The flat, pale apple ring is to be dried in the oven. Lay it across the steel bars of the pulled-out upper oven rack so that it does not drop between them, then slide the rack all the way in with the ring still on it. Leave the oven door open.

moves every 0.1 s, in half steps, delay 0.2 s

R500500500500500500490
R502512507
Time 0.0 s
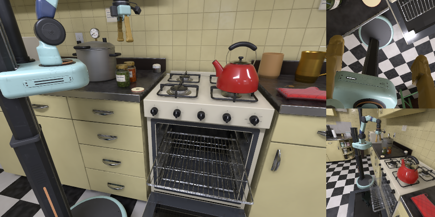C524 R460510447500600500553500415100e420447415

R507530517
R511552529
R514572539
R515584543
R516588541
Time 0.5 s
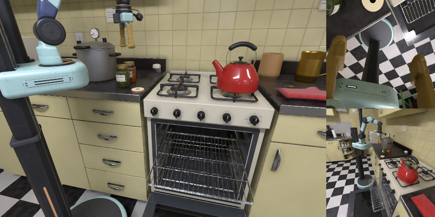C524 R462520453500600500553500415090e424450420

R514588539
R513590536
R512592532
R511594525
R508594520
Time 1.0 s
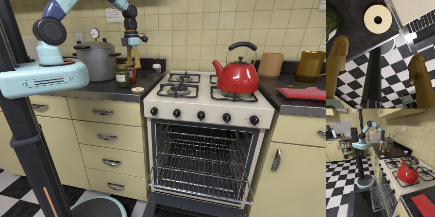C524 R465544463499600499553500415090e434460432

R506594515
R503580510
R503558505
R502532501
R500512500
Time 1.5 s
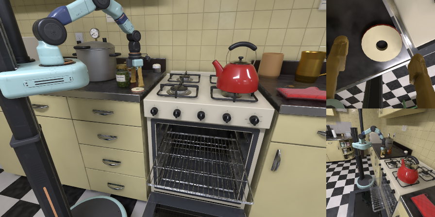C524 R466566466500600500553500415090e440473439

hold
R500500500
hold
R501502498
R501506498
R501510496
R501510496
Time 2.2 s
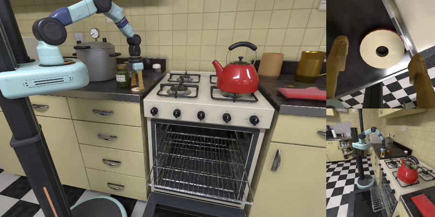C524 R466568466500600500553500415090e440474439

R501510498
R501510498
R500510500
R500510500
R500510500
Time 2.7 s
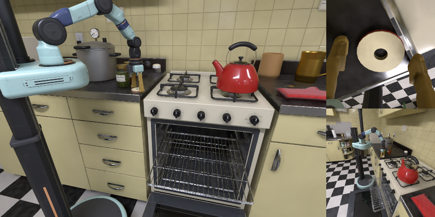C524 R466571465500600500553500415090e441476440

R500500500
hold
hold
hold
hold
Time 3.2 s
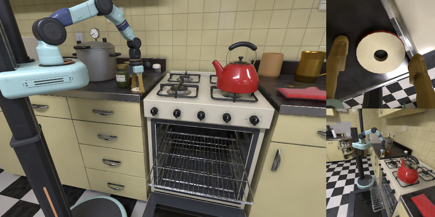C524 R466571465500600500553500415090e441476440

hold
R501498498500500500474
hold
hold
hold
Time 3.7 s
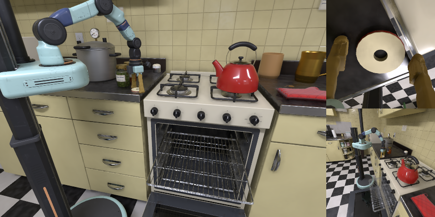C524 R466571465500600500553500415090e441475440

hold
hold
hold
hold
R503476499
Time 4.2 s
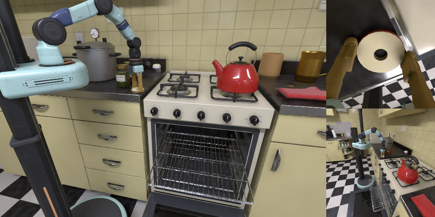C524 R466571465500600500553500415066e441475440

R506452494500498500500
R523440470500488500500
R539444441500476500500
R552462422500468500500
R559484412497464501500
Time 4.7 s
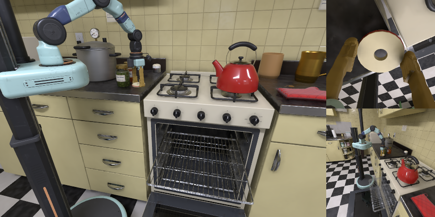C524 R471560459500600501560500420065e441468433

R564498410498462499500
R564504410498462499500
R562504409498464499500
R562504409498464499500
R563506407499464497500
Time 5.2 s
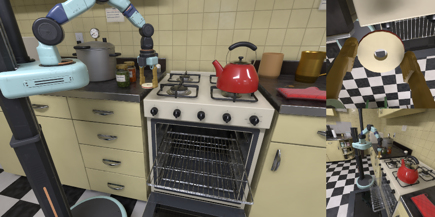C524 R487558436499600501583501444065e449469421

R563506407499464497500
R562506409496464499500
R560506415496466499500
R548504432498476499500
R534502450
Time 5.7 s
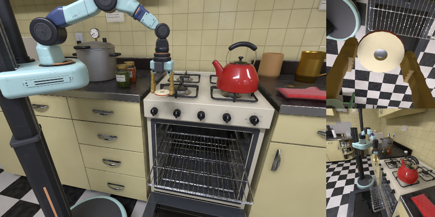C524 R503559413499600501596501473065e457479409

R519502475
R507502492
hold
R500500500499500497500
hold
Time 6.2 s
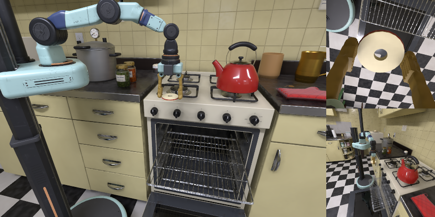C524 R508559406499600500597501477065e459485405

hold
hold
R500504500
R500510500e500512500
R500516500e501518498
R500522500e500526500
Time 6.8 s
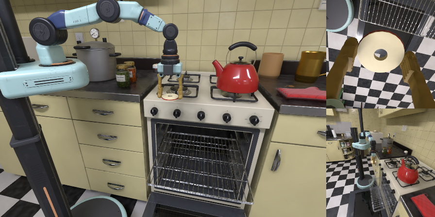C524 R508560406500600500597500477065e459485405

R500528500e500530500
R500534500e500536500
R500540500e502542501
R500548500e502548501
R500552500e502552501
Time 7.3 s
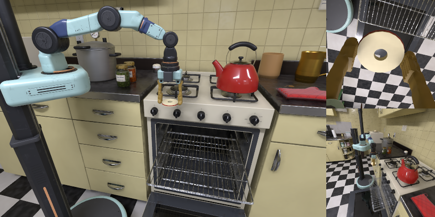C524 R508568406500600500597500477065e459494405

R500558500e502554501
R500556500e502554501
R500548500e500548500
R500546500e500546500
R500544500e500546500
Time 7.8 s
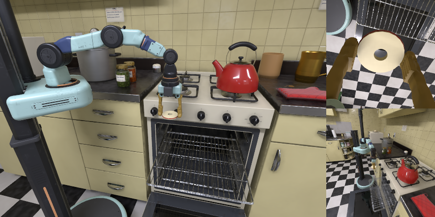C524 R508582406500600500597500477065e460508405

R500548500e500548500
R500548500e500548500
R500548500e500548500
R500546500e500546500
R500546500e500548500
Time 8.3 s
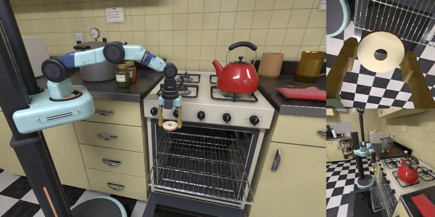C524 R508595406500600500597500477065e460520405

R500544500e500546500
R500544500e500546500
R500546500e500546500
R500548500e500548500
R500544500e500546500
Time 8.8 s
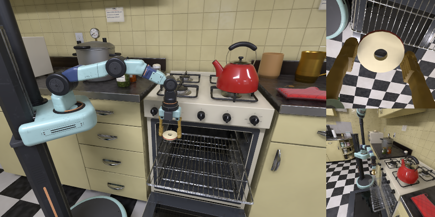C524 R508607406500600500597500477065e460532405

R500544500e500546500
R500546500e500546500
R498548499e500548500
R500548500e500548500
R500546500e500548500
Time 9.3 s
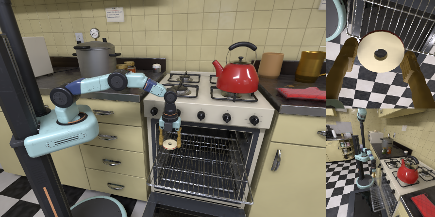C524 R508619406500600500597500477065e460545405

R500544500e500546500
R500544500e500546500
R500546500e500548500
R500548500e500548500
R500548500e500548500
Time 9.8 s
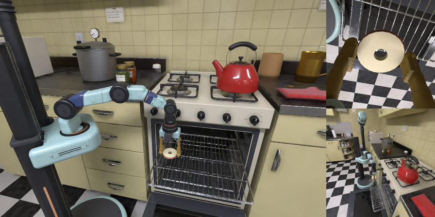C524 R508632406500600500597500477065e459557405

R500546500e500546500
R500546500e500546500
R500546500e500546500
R500546500e500546500
R500544500e500546500
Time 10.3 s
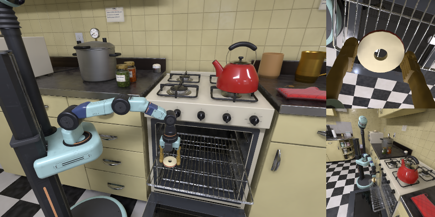C524 R508644406500600500597500477065e460570405

R500542500e500544500
R500538500e500542500
R498532499e498538499
R498524499e500526500
R500518500e501518498
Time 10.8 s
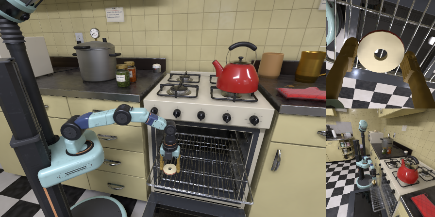C524 R508655406500600500597500477065e459581405

R500512500
hold
hold
hold
R500502500
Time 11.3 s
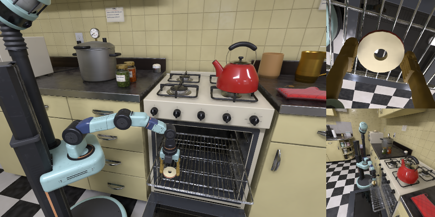C524 R508658406500600500597500477065e459583405

R500506500
R500510500
R500510500
R500510500
R500512500
R500512500
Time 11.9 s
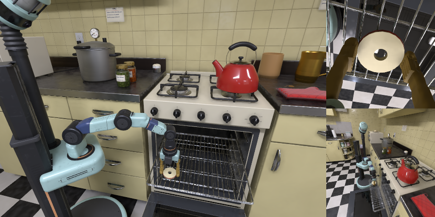C524 R508660406500600500597500477065e460584405

R500510500
R500510500
R500512500
R500500500
hold
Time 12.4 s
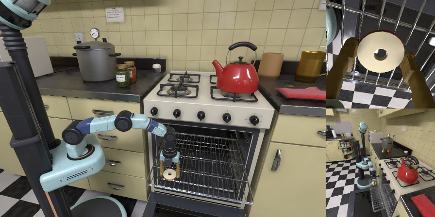C524 R508662406500600500597500477065e460586405

hold
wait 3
R500500500500500500515
hold
hold
hold
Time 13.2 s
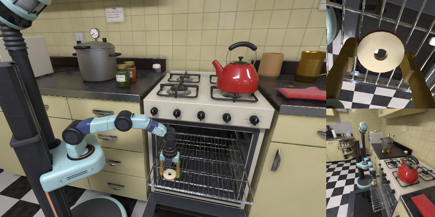C524 R508662406500600500597500477065e460585405

hold
hold
R499492497
R497470490503500499500
R491458471510500497500
R478466440520500492500
